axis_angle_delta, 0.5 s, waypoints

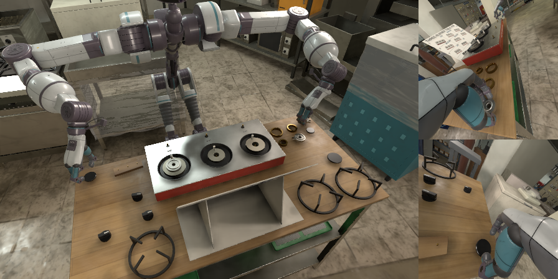R 585 -520 35, 1 -1 -100, 86 -50 1, 32, tips 24 22 136, 24 94 137, 8 54 93. L 599 515 27, 0 0 -100, -46 89 0, 36, tips 21 -28 153, 34 -85 155, 9 -85 154. Base. Camera 1336 -237 817, -68 22 -70, 33 94 -2

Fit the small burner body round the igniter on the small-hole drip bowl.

right gripper: 3.2; thumb: 0.0 0.0 0.0; index: 0.0 0.0 0.0; middle: 0.0 0.0 0.0
left gripper: 1.8; thumb: 0.1 -1.3 -0.3; index: -0.1 0.7 -0.2; middle: 0.0 0.6 -0.2
base: 0.0 0.0 0.0
